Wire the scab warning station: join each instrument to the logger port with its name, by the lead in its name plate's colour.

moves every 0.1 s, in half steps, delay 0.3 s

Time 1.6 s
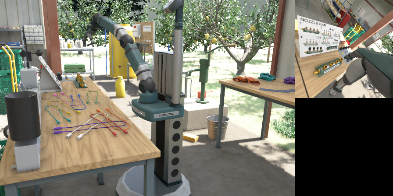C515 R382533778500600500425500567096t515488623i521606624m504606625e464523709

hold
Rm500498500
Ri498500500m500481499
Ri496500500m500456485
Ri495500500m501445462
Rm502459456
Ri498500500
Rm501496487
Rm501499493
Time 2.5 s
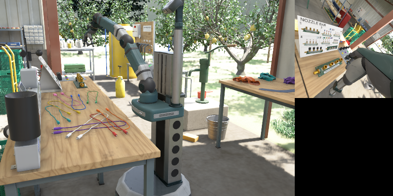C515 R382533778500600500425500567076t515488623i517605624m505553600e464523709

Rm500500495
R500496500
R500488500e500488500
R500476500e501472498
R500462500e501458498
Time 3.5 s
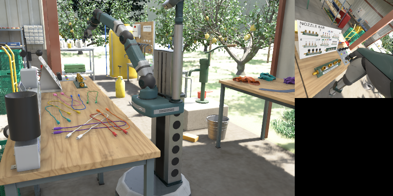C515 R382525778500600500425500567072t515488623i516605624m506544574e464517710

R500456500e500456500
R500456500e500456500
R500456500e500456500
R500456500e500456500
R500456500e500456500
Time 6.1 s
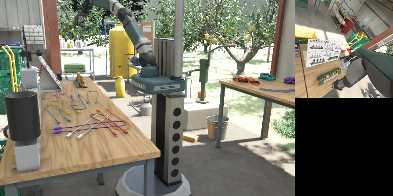C515 R367503766501600500418500557047t515504624i515586621m506544574e461479704

R452560416500484500500t500510497i500495500
R456562414500484500500t500505499i500495500
R461564413500484500500i500497500
R468564410499484502500
R473562409499484502500t500502500
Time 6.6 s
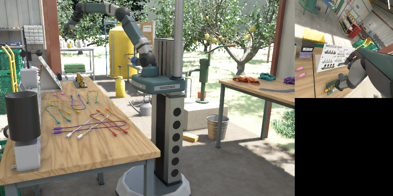C515 R353519747501600500410500544020t517522607i517570608m506544574e459479698

R477562407500484500500t500504500
R482562407500484500500t500502500i500497499
R487564406500484500500t501509497i502489495m500500497
R493562405500484500500t501503499i501496498m500500499
R498562403500484500500t501500501i500503501m500500501
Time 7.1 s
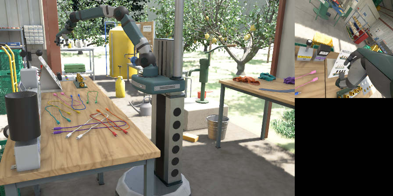C515 R345535725500600500405500531016t517525606i517567608m506544574e457478691

R504562402499484502500t500497502i499506503
R510562404499484502500
R514560404500484500500
R521560406500484500500
R525560407500484500500
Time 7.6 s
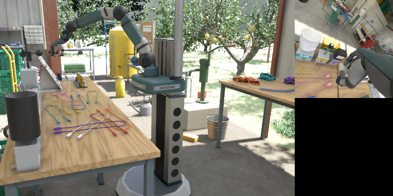C515 R344552701500600500401500517011t518528606i518565607m506543574e457477685

R531560405500484500500
R537558407500484500500
R542556410500484500500
R548556412500482500500
R551554414500482500500
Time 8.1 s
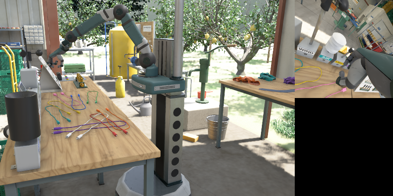C515 R349567678500600500400500503012t517528607i518566608m506544574e458476678

R555552419498484499500
R554548428498486499500
R549540439498486499500
R532524461
hold
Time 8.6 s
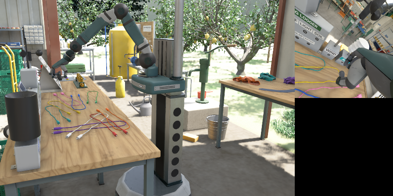C515 R361581657499600501401499488012t517527607i518566608m506544574e459475672

hold
hold
hold
hold
B500500504
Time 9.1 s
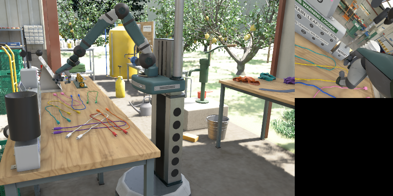C515 R368587649500600500402500482012t517527607i518566608m506544574e460475670

B500500511
B500500520
B500500528
R501500498 B500500535
B500500542
B500500550
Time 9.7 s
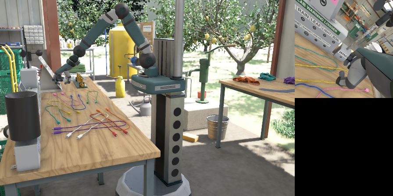C515 R369587645500600500402500479012t517527607i518566608m506544574e460475668

B500500557
R501500498 B500500563
B500500568
B500500573
B500500578
